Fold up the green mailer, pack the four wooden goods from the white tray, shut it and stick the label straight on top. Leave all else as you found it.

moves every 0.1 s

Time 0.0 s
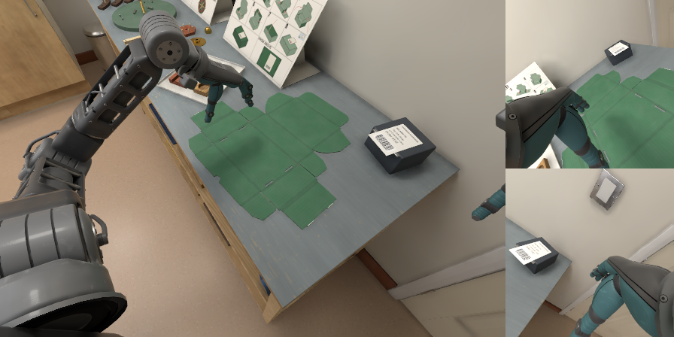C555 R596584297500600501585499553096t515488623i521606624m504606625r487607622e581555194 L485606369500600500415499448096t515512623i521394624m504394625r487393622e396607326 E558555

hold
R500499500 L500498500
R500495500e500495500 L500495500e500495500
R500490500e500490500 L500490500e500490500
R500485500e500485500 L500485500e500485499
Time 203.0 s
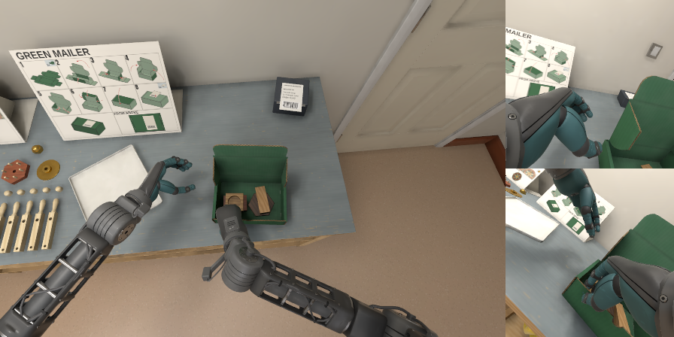C569 R481684282495598517473482595000t519543623i525556625m505551625r488547621e574647214 L455664308571567521521508403047t515484624i521422625m505422625r488422622e381625196 E500569

L505474496509520516500t501492499i500504500
L506475496509520516500t500500499i500500501m499500500
L506475496510521516500t500491499i500505500m500503500
Rt492530483i495480490 L506475495510521516500t499502500i500499500m500501500
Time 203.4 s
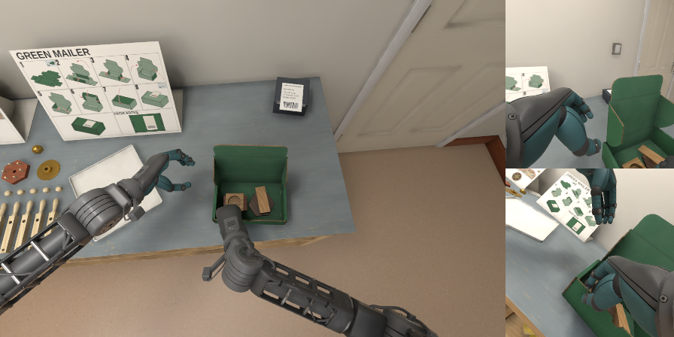C569 R481684282495598517473482595000t519543623i525556625m505551625r488547621e574647214 L457654306559580512489523403039t515479624i521425626m504424625r488423622e367609208 E500569

L505475495509520516500t500502501
R501503499500500500500 L505475494509520516500i500498500
L506475494510520516500
R502502500i502479490r501495498 L507475494510520516500
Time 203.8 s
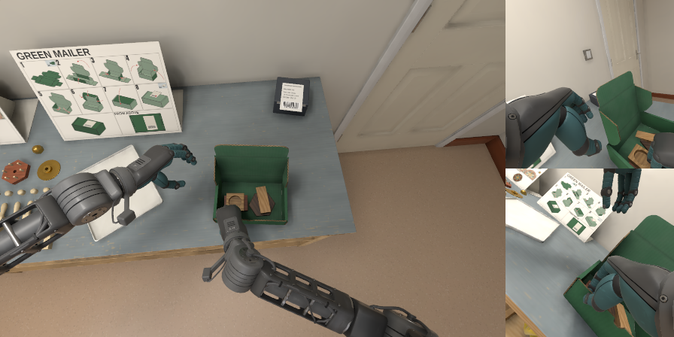C569 R481684282495598517472482594000t516543623i517556625m505552626r488547621e575647214 L458644304542590510456530415044t515483625i521424625m504424625r488423622e361595217 E500569

L509475495509521516500
L513474497509521516500
Rt494529484i499479490m500488493r501497498 L519472500509520516500
L528473505508516513500
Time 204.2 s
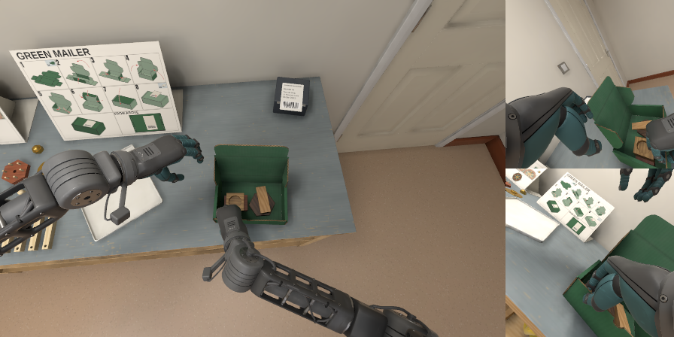C569 R481684282495598517473482595000t517543623i522556625m504551626r488547621e575647214 L464633303523596513428526436044t515483625i521424625m504424625r488423622e362594225 E500569

L538477512505510508500
L544484516502504504500
L545490517501501501500
L540500513
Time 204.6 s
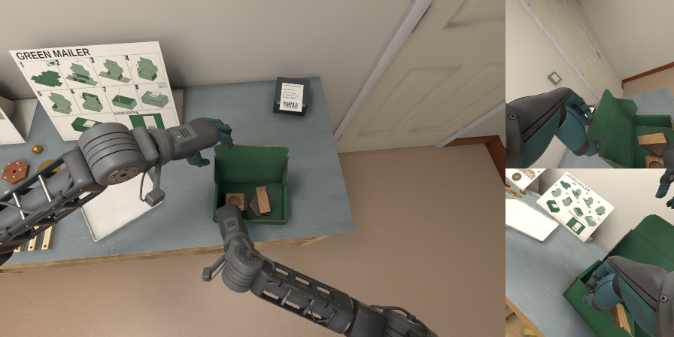C569 R481684282495598517473482595000t517543623i522556625m504551625r488547621e575647214 L481627310519597514423524441044t515483625i521424625m504424625r488423622e376607243 E500569

L532512506
L521515502
L510509500
L502502500
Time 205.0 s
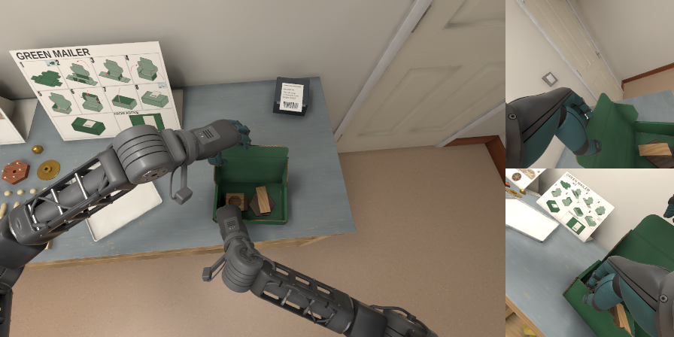C569 R481684282495598517473482595000t517543623i522556625m504551625r488547621e574647214 L489631311519597514423524441044t515483625i521424625m504424625r488423622e383613248 E500569

hold
hold
L501500499500501500500
Rt492529484r501496498 L502501497
L501507496
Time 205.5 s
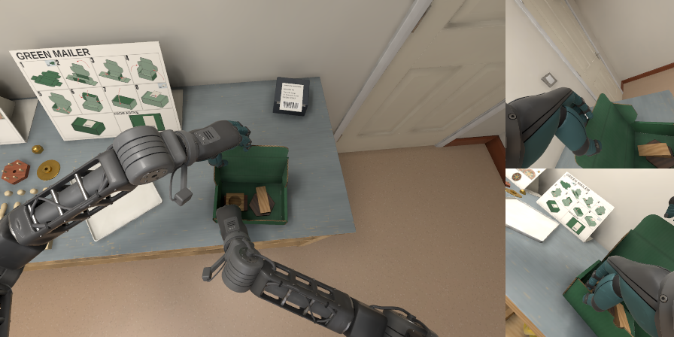C569 R481684282495598517473482595000t517543623i522556625m504551625r488547621e575647214 L489631310519597514422524442044t515483625i521424625m504424625r488423622e383613248 E500569

L500514493
L500514488
L500510483
L500511481
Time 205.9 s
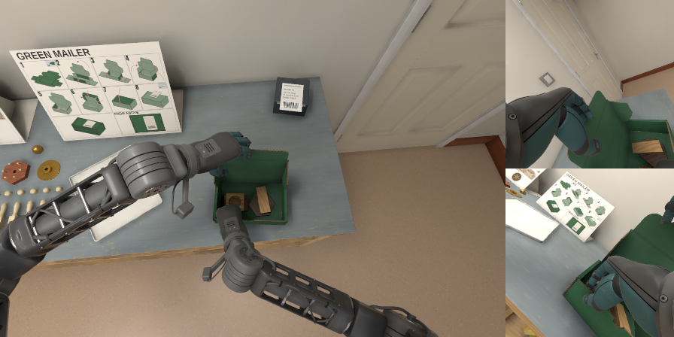C569 R481684282495598517473482595000t517543623i522556625m504551625r488547621e575647214 L489635305520597515422525442043t515483625i521424625m505425624r487421622e382614244 E500569

L500515481m499498501
L500518482
L499520483r502505499
Rr500497499 L499529483m498496502r502507499
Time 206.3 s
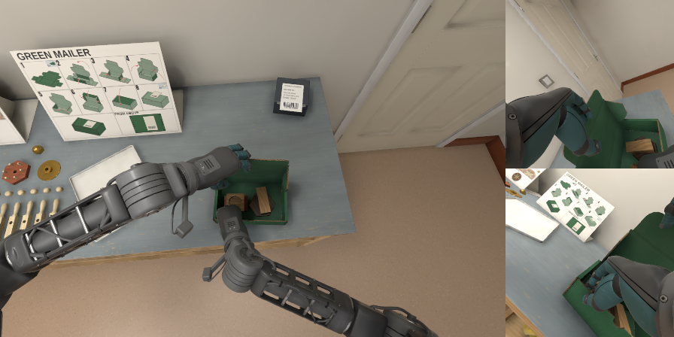C569 R477683284495598517473482595000t517542623i522556625m504551625r488547621e571646216 L485636301522596518423528443043t515483625i521424625m505426624r486418622e376614241 E500569

L499538484r503508499
L499545490r503510499
L500537497m497493502r504513499
L500522500m498492502r503513499
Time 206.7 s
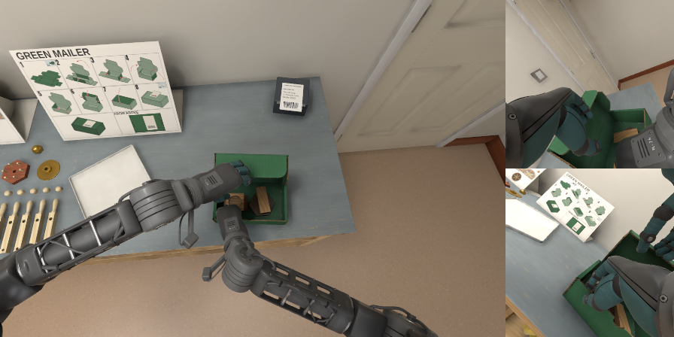C569 R481684282495598517473482595000t517543623i522556625m504551625r488547621e575647214 L489652295520597516422526442043t515483625i521424625m503425626r488423621e379618233 E500569

L499507501r501510500
L500483501
L500463502r500502500
L502453504498497501500m500498500r499498500
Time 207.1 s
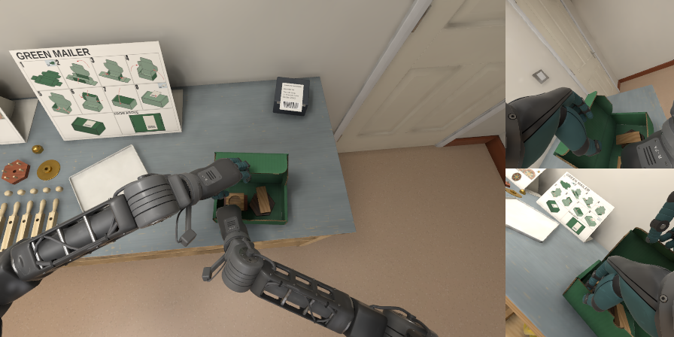C569 R481684282495598517473482595000t517543623i522556625m504551625r488547621e575647214 L489643296519597515422524442045t515483625i521424625m503421627r489430621e379617236 E500569

L505457507496493502500r499494501
L510473513493485503500m501502499r499494501
L514490518490479505500m501503499r499495500e538512534
L516501521488475506500m501503499
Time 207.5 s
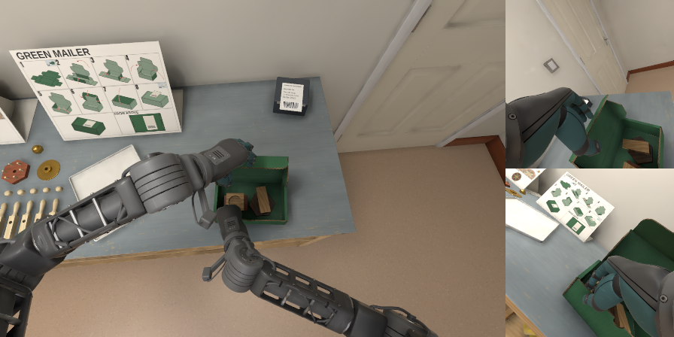C569 R481684282495598517473482595000t517543623i522556625m504551625r488547621e575647214 L493634301511599507437512423045t515483625i521424625m504422626r488424621e389619247 E500569

L516503523488474507500r500499500
L516504522488474507500
L515503522488475507500
L515504522488475506500
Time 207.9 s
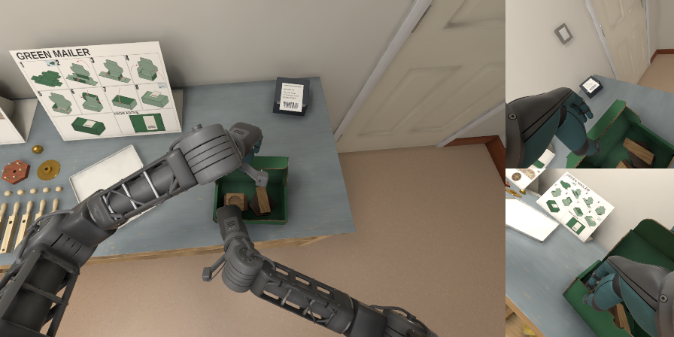C569 R481685282495598517473482595000t517543623i522556625m504551625r488547621e574647214 L499635310502600491469492405044t515483625i521424625m504423625r488423622e409622260 E500569

L514504520489476506500
L509502513493485504500
hold
L499501500500499500500
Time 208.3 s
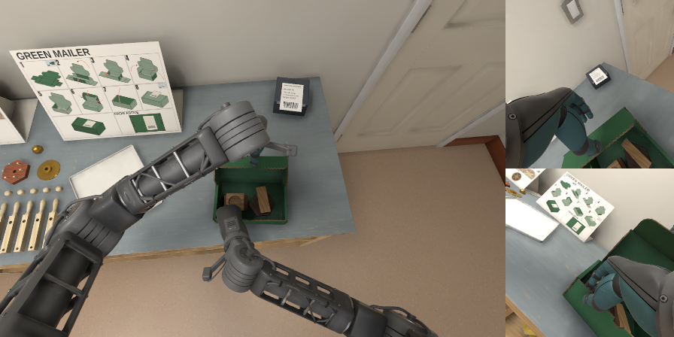C569 R481685282495598517473482595000t517543623i522556625m504551625r488547621e575647214 L502636314500598482487483402044t515483625i521424625m504423625r488423622e421621266 E500569

hold
hold
R500499499t497521490i498484493m501491495r501498499 L500500500
R500497499t497508497i499494498m500497498r500499500
R500494500t500499500i500501500m500501500r500501500
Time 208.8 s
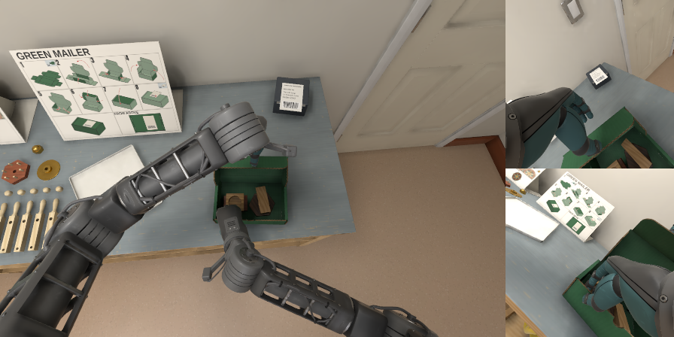C569 R481684282495598517473483595000t517542624i522556625m504551625r488547622e575647214 L502636314500598483487483402044t515483625i521424625m504423625r488423622e421621266 E500569

R500490500t499497500i500503500m500503500r500503500
R500479500500503500500t499496500i501505500m500505500r499507501e496500503
R503469500500506501500t498482500i500515499m500523501r499525501e495500502
R519471499500501500500t498471500i499522500m500524500r500527501
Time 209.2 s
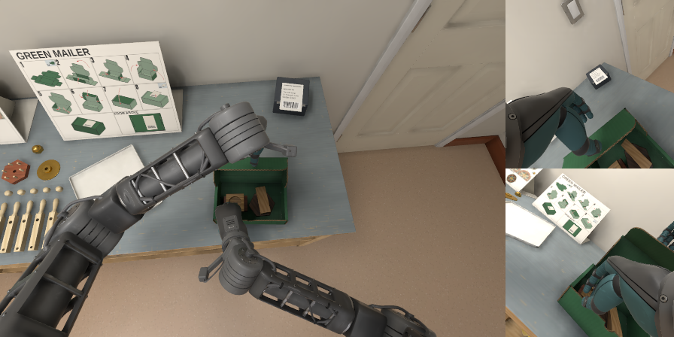C569 R481676282495598517477482596010t516536624i523563625m503559626r487557623e573647215 L502636314500598483487483402044t515483625i521424625m504423625r488423622e421621266 E500569

R539482497500492500500t499477500i499518500m501518499r501520499
R554491496500485500500t500488500m501510499r501510499
R558495496500482500500r500506499e578469502
R559497496500481500500m500503500e580457503
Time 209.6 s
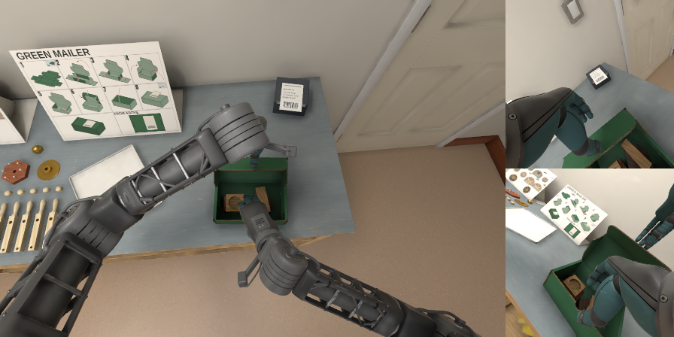C569 R500671280493598516460482590052t515513624i522580625m504579625r488578622e598640214 L502636314500598483487483402044t515483625i521424625m504423625r488423622e421621266 E500569

R559497496500481500500i499500500e578445503
R559497496500481500500
R559498496500481500500
R559498496499481500500 L500500500
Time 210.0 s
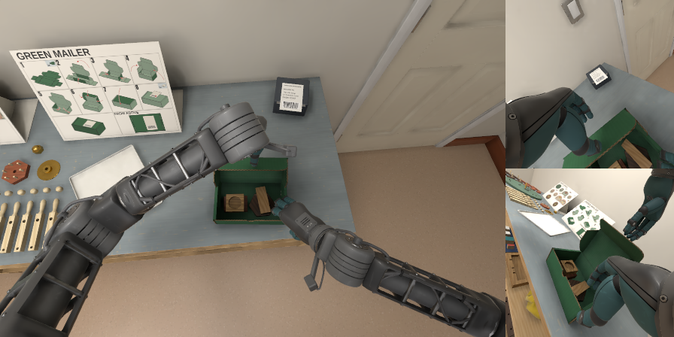C569 R524669278489598514437482576052t515513624i521580625m504580625r487581622e627614215 L502636314500599483487483402044t515483625i521424625m504423625r488423622e421621266 E500569

R556498498499481500500
R542498508499483500500
R525500517498486500500
R514501522498487500500
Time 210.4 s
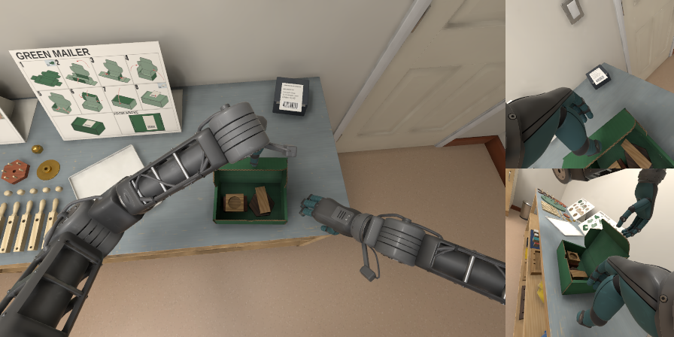C569 R542669281486599510421483558052t515513624i521580625m504580625r487581622e639591218 L502636314500598483487483402044t515483625i521424625m504423625r488423622e421621266 E500569

R511501523498487500500
R506502531497486500500
R497503540496485500500e487516533
R491503547496483501500
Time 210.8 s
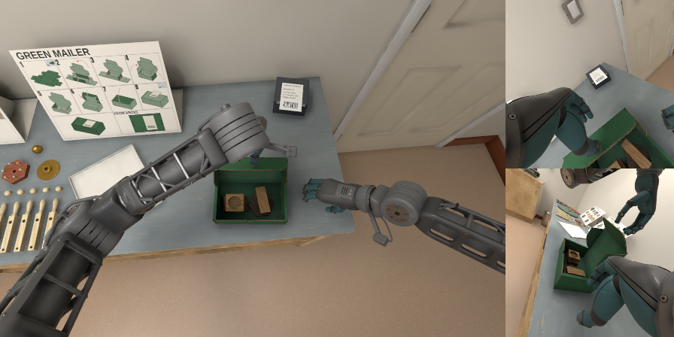C569 R544670293485599503411485542052t516513624i521580625m504580625r487581622e636593228 L502636314500598483487483402044t515483625i521424625m504423625r488423622e421621266 E500569

R490504552496481500500
R490504556495480500500
R490504559495479500500
R492503548496483500500
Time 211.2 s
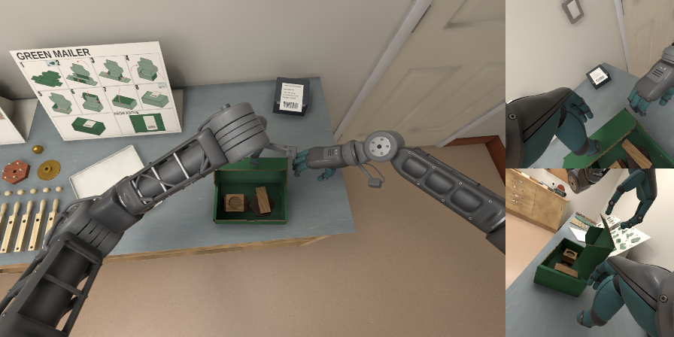C569 R540671316485599492402487516052t516513624i521580625m504580625r487581622e621605248 L502636314500599483487483402044t515483625i521424625m504423625r488423622e421621266 E500569

R496501525498491500500
R500501506
hold
hold
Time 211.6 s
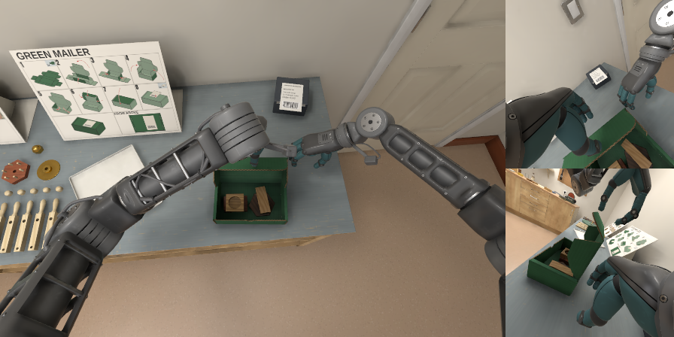C569 R539671322486598489401486508052t515513624i521580625m504580625r487581622e615607255 L502636314500598483487483402044t515483625i521424625m504423625r488423622e421621266 E500569

R481505501
R462510501e481507514
R450512501e475509518
R453511502501499500500 L500501501
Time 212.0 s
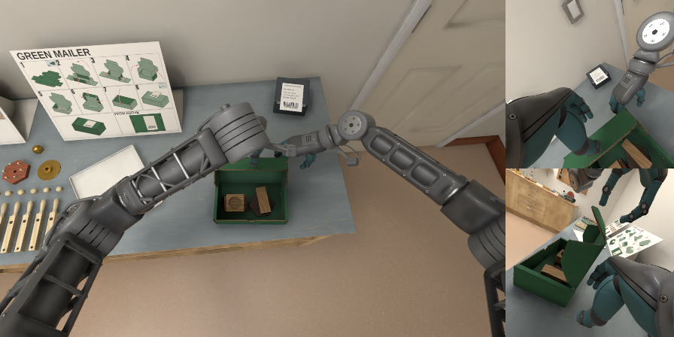C569 R526674323486598489401487508052t515513624i521580625m504580625r487581622e608609259 L501636314500598483487483402044t515483625i521424625m504423625r488423622e421621266 E500569

R456513501 L500508503498499501500
R458515499 L499517505496498501500
R465518498 L499524500495499500500
R472521496 L499527491495500500500
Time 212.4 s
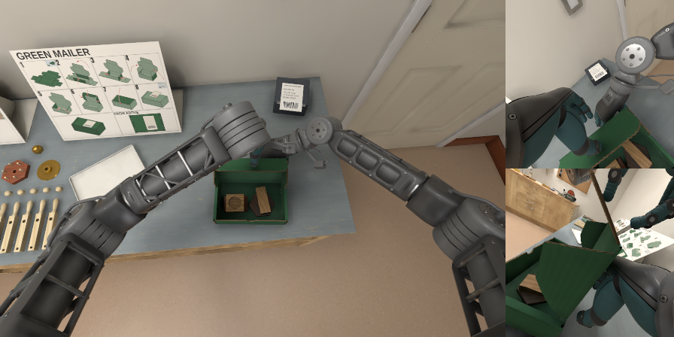C569 R509680323486598489401487508052t515513624i521580625m504580625r487581622e597614264 L501642315500598478489478403044t515483625i521424625m504423625r488423622e422623265 E500569

R480523494 L499526482496500500500
R486521493 L500523476
R493513495 L500520471502500500500e488510485
L500518469505500500500
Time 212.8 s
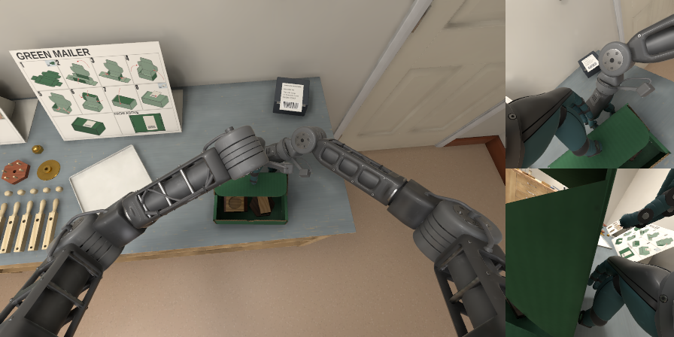C569 R503688320486598489401487508052t515513624i521580625m504580625r487581622e591618264 L501651306499597476489476404045t515484625i521424625m504423625r488423622e419627259 E500569

R500501500 L500515472511500500500
L500513475517500500500t499498499
R500500500 L500511477520500500500
L500511478521500500500
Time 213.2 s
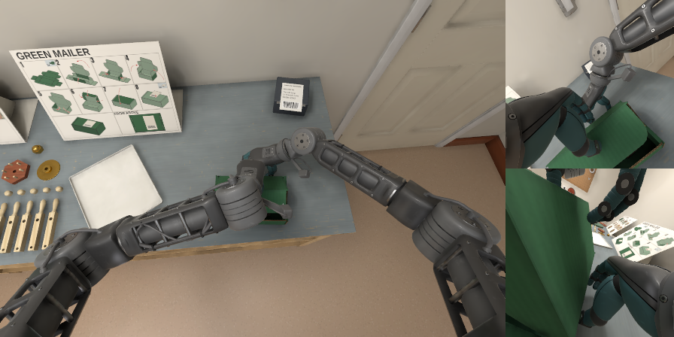C569 R503689320486598489401486508052t515513624i521580625m504580625r487581622e591618264 L501656296499600496489496401044t515483624i521424625m504423625r488423622e412631252 E500569

L500512479521500500500
L500513480521500500500
L500514482520501500500t500500501e489504485
L500515484520501500500e491503487
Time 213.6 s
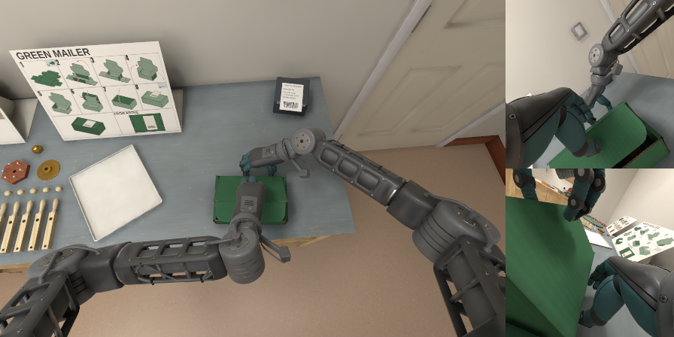C569 R503688320486598489401486508052t515513624i521580625m504580625r487581622e591618264 L501661289499597525489524404043t514482624i521424625m504423625r488423622e408633245 E500569

L499516489521500500500t501500501e494503488
L500517493520500500500e497504490
L500517500517500500500
L500517506512501500500t501500500
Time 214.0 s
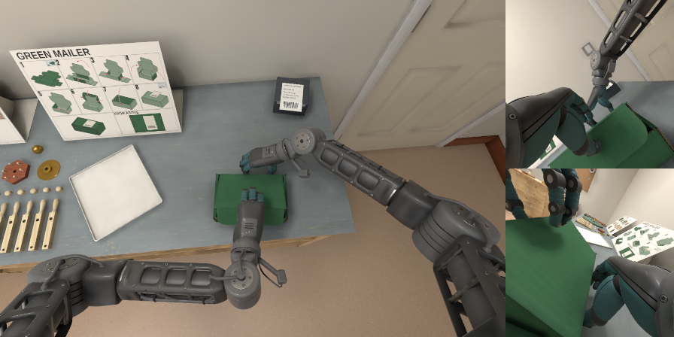C569 R503689320486598489401487508052t515513624i520580625m504580625r487581622e591618264 L501667287499587549489549413045t515484625i521424625m504423625r488423622e406635241 E500569

L500516511503500499500
Rt501500500i501500500 L500514514494500500500
L500513510488500500500t500495500
L499512504486500500500t500492500
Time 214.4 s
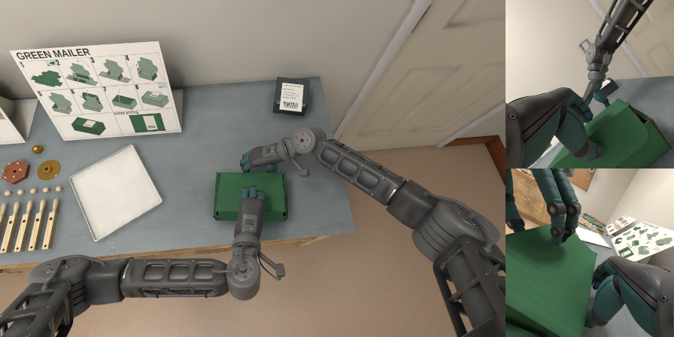C569 R503688321486598490401487508052t513514624i520580625m504580625r487581622e591618264 L501673290500590544489544411051t515490625i521424625m504423625r488423622e407635241 E500569

L499509501490500500500t501489500
Rt503499500i502500500 Lt500489499
Ri503500501 Lt500489499
hold
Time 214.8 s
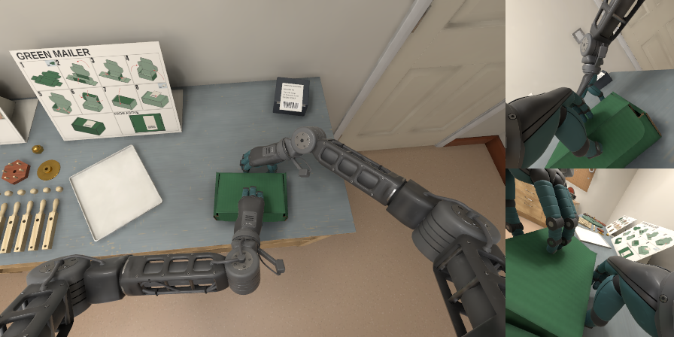C569 R503688321486598490401487508052t514513624i520581626m504580625r487581622e591618264 L501676289500594535488535407047t515486625i521424625m504423625r488423622e407635241 E500569

Rt504500501 L499499501t500489499
L499496493503500500500e499499500
L499494484505500500500t500489499e498501496
Rt503500500 L499494479509500500500t500491499e499503492
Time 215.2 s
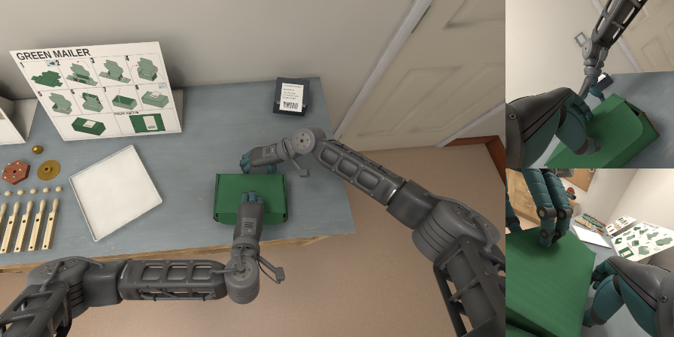C569 R503688321486598490401487508052t516513625i522580626m504580625r487581622e591618264 L501674285500592539488539409039t515478624i521424625m504423625r488423622e406635240 E500569

L500496479512500500500t500495499e500505490
Ri500499499 L500498486510500500500t500499500e501504493
L500501495506500500500t500502500e501502497
Rt500500499 L500508505504500500500t500504500e501500501
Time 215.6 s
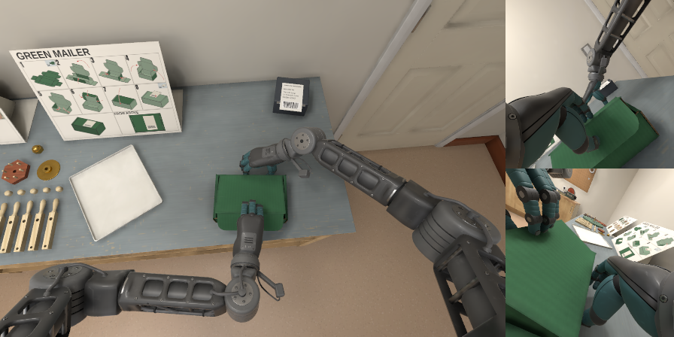C569 R503688320486598489401487508052t517513625i522579625m504580625r487581622e591618264 L501673281500587550489550414037t515476624i521424625m504423625r488423622e406636237 E500569

Ri499500500 L500514512504500500500t500505501
Ri499501500 L500513516503500500500t500504501
Rt499500500 L500508517t500503501
L500504513
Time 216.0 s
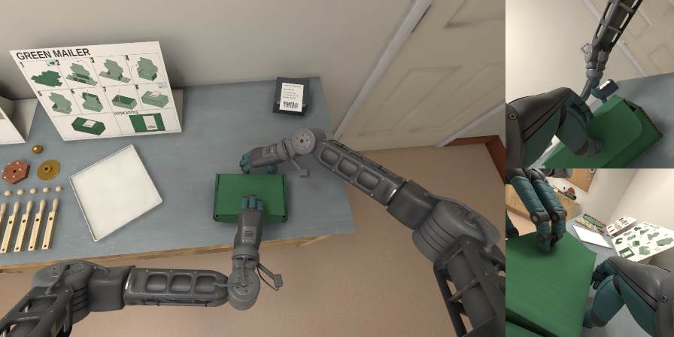C569 R503688321486598490401486508052t515513624i521580625m504580625r487581622e591618264 L501678286500585553488552415046t515485625i521424625m504423625r488423622e407636238 E500569

L500501508
L500495506499500500500
L499489508497500500500t500495499
Rt502500501 L499484509496500500500
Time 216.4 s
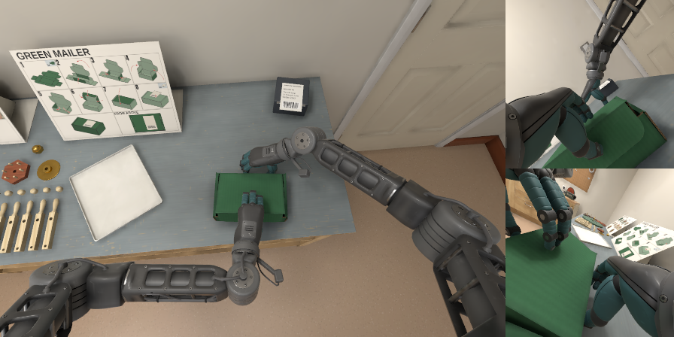C569 R503688321486598490401486508052t514513624i520580625m504580625r487581622e591618264 L501675288500587549488549414050t515489625i521424625m504423625r488423622e407635239 E500569

Ri501501501 L500483508496500500500t499491499e498495509
L500485509496499500500t499490499
L500487510496499500500t500490499
Ri502500500 L499490508497500500500t500489499
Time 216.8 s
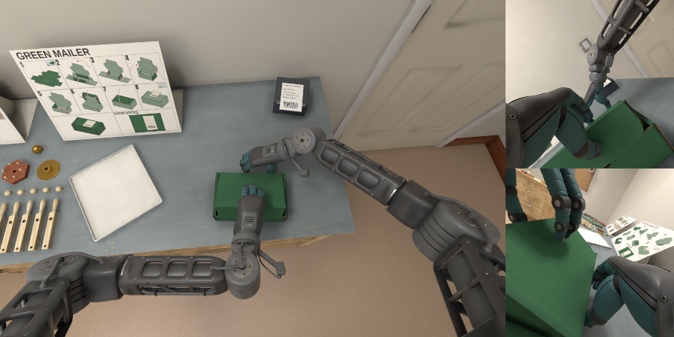C569 R503688321486598490401487508052t514514625i520581626m504580625r487581622e591618264 L501670291500590544489543411048t515487624i521424625m504423625r488423622e406634242 E500569

Rt503499500 L499493507498500500500t500489499
Lt500490500
L500499503500500500500
hold
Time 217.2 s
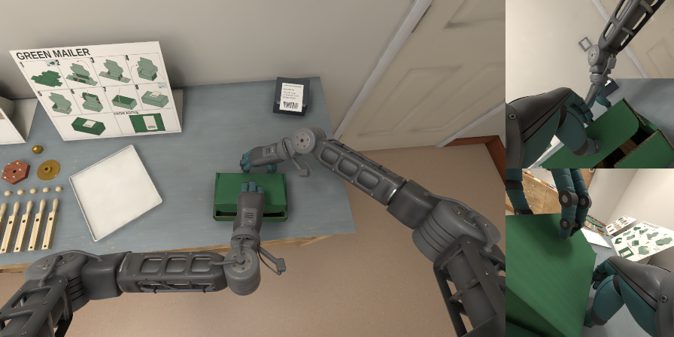C569 R503688321486598490401487508052t515513625i521581626m504580625r487581622e591618264 L501668292500591542489542410043t514481624i521424625m504423625r488423622e406633243 E500569

Lt501494500
Ri502500500
L499501502
L499504504t501495500
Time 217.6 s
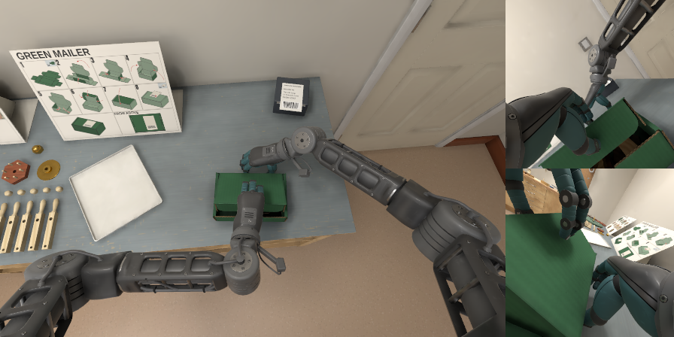C569 R503688321486598490401487508052t515513625i521580626m504580625r487581622e591618264 L501668292500591542489542410042t515481625i521424625m504423625r488423622e406633243 E500569

L498508505500501500500t501496500
L498510506498501500500t501496499
Rt503499499 L498512505497500500500t501496499
Ri501500499 L500511503495500500500
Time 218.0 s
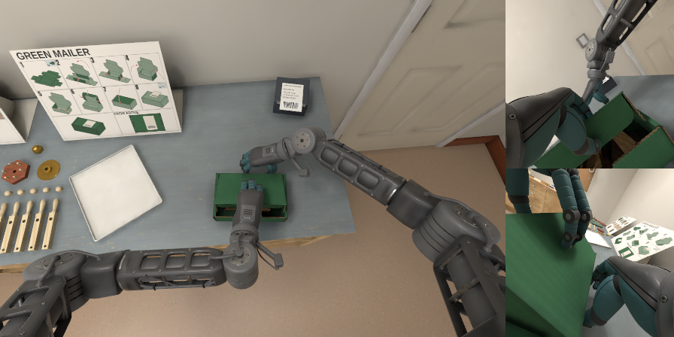C569 R503688321486598490401487508052t515513624i521580626m504580625r487581622e591618264 L501672293500592539488539409043t516481624i521424625m504423625r488423622e406633243 E500569

L500511499494500500500
L500509499495500500500t500497500
Ri501500500 L500507499496500500500
Rt502500501 L500505499
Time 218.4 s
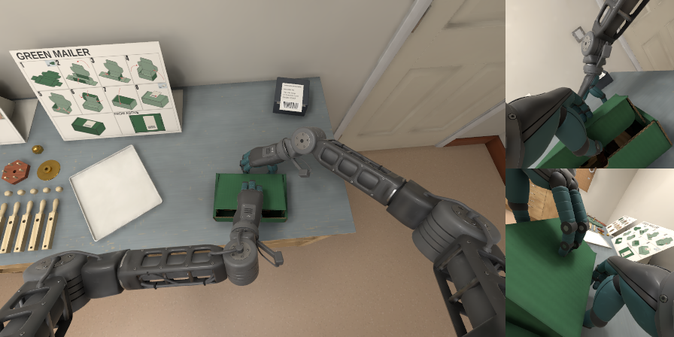C569 R503688321486598490401487508052t516513624i521580625m504580625r487581622e591618264 L501675293501594533488533406047t515484625i521423625m504422625r488423622e406633243 E500569

Lm500502500
Rt501500501
Ri500500501 Lt500493499i500502500
Rt499500500 Lm501503500
Rt500497500i499504501m500495498r500499500
Rt500490501i498512501m500482489r500485495 Lt499492499i501502500
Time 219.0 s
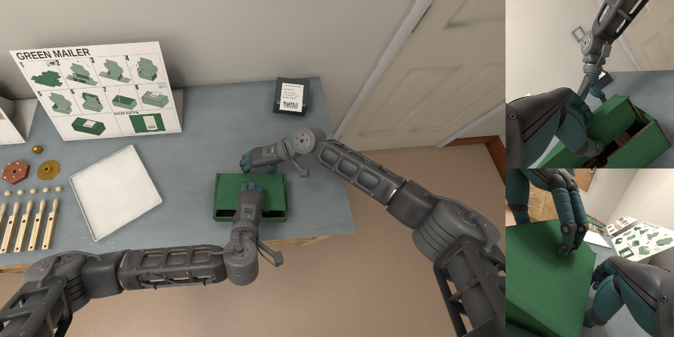C569 R503688321486598489401487508052t515512625i520581626m504577624r487580622e591618264 L501675293500594534488533406047t516485625i521423625m504422625r488423622e406634243 E500569

Rt500482500i497517500m501469471r501466477
Rt501482499i498521498m502469458r502463458 Lm500504500
Rt502483498i496515497m502483464r503477454 Lt499491498
Rm501494478r502491470 Li500503499
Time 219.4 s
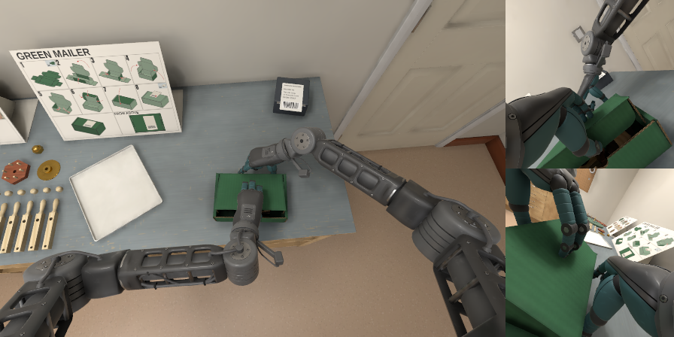C569 R503688320486598489401486507067t512492624i517605624m506544580r490541576e591618264 L501675293500594534488534406046t515484624i521423625m504423625r488423622e406634243 E500569

Rt503491498 Li500503500m500504500
Rm500499496r500500494 Lt499491499
Rt504495499m500500498 Lm500504500
Rt505496499
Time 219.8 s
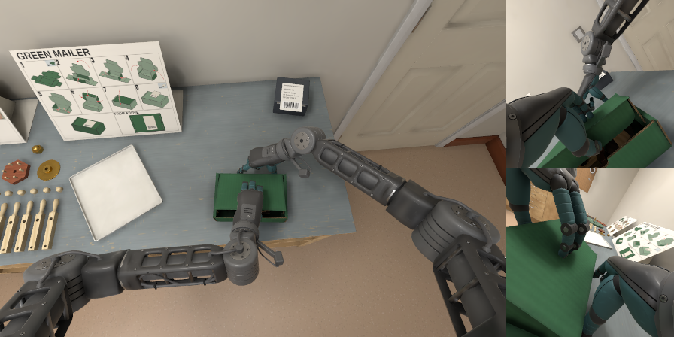C569 R503688320486598489401486507073t513487623i515606624m506543574r490540567e591618264 L501675293500594534488534407044t515483624i521424626m504423625r488423622e406634243 E500569

Rr500500499 Lm500504500
Rt505498499 Li499502500m500504500
Rt505498499
Rt505499500
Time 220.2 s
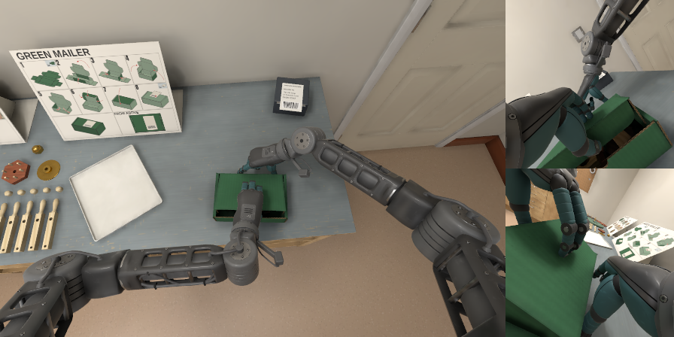C569 R503688320486598489401486507074t514486622i515606624m506544574r490540566e591618264 L501675293501594534488534407044t515483624i521424626m504423626r488423622e406634243 E500569

R502496500t503509503i500488502 L499502497498500501500t499494499i500500499m500502499r500498500
R505481504t501516503i500483502e510489504 L499502490494500501500i500499499e499498501
R510465509500502500500t501513502i500485501 L499502484488500500500e499498501
R513456514501504500500t499511500i500489500 L499501487480500500500t500495499
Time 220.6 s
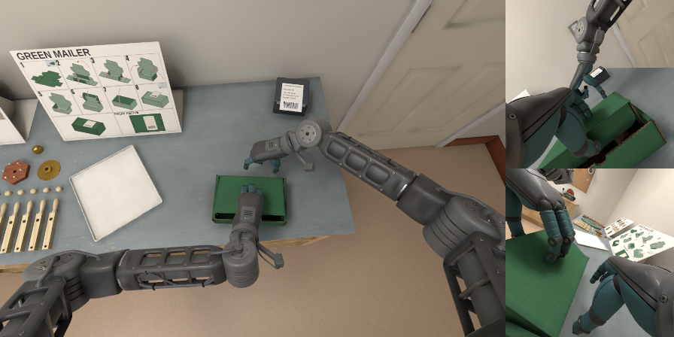C569 R506679323486598490401486509051t516500625i515589626m506544574r490540566e594614265 L500676289500597524488524404048t514483624i521421625m504419625r488421622e406633243 E500569

R514460513502507501500t499509499i500489500 L499503491475500501500t501495500
R514470514505515504500t500509500i500489500 L500505493472500501500t501495500i501502501
R515482514507523506500t500511500i500489500 L500508493474500500500t501494500m501509499
R514491512508527507500t500511500i500495500 L500511494483500500500
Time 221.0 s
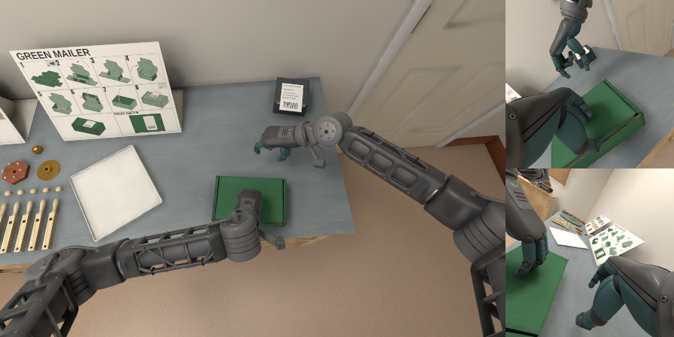C569 R511668329479598502407480531033t515512625i515576626m506544574r490540566e605610261 L500678285500599489488489401041t515479624i521421626m504425625r488421622e408633245 E500569

R512494512509527507500t500509500i500495500 L500513495t500502500m500501500
R510497510509526506500t500499500i500498500 L500509497498500500500t500505500i500502500m500497501
R508497509508524506500t501507499i501487498m500500499r500500499 Lm500496501
R507498508508524507500t500504500i500499500m500500501r500499500e500530469 L500494497e500498505
